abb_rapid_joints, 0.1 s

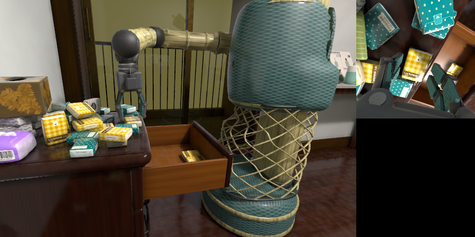R joints 92 -1 80 84 -85 -81 -24, 666 285 695, -4 -2 -100, -95 -30 4, 64. Torso joints 448. Base. Camera 580 924 872, -12 -95 -29, -99 12 3
MoveAbsJ [92.1,-0.9,79.6,83.6,-84.8,-81.2,-24.0], vmax, fine, tool0;
g_MoveTo 64.5;
Set_torso [447.7];
Set_base [0.0,0.0,0.0];

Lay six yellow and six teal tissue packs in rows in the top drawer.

MoveAbsJ [90.5,-0.9,79.1,83.3,-85.9,-80.4,-24.3], vmax, fine, tool0;
Set_torso [452.8];
